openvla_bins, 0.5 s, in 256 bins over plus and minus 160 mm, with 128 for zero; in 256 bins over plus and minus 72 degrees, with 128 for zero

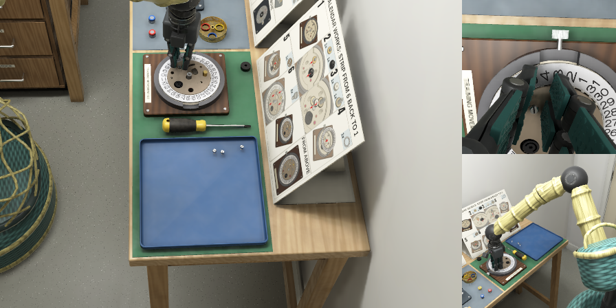R -124 -241 1717, -8 51 86, 98 20 -3, 17. Camera 1396, 7 -53 -85

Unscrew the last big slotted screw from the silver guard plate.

137 137 126 120 178 209 39
